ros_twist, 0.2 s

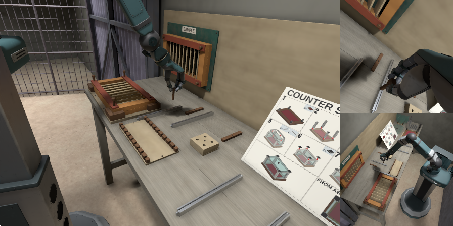R 171 -603 156, -1 0 -100, 17 -99 0, 9, tips 15 34 124, 24 59 126, 6 58 125. Base. Camera -598 -374 482, 84 -24 -49, -25 -97 3

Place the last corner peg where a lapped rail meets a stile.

twist: {linear: {x: 0.223, y: 0.104, z: -0.012}, angular: {x: 0.00, y: 0.00, z: 0.39}}
gripper: {position: 0.000}
thumb: {thumb_x: 0.001, thumb_y: 0.005, thumb_z: 0.000}
index: {index_x: 0.000, index_y: 0.000, index_z: 0.000}
middle: {middle_x: 0.000, middle_y: 0.000, middle_z: 0.000}
cmd_vel: {linear: {x: 0.000, y: 0.000}, angular: {z: 0.00}}
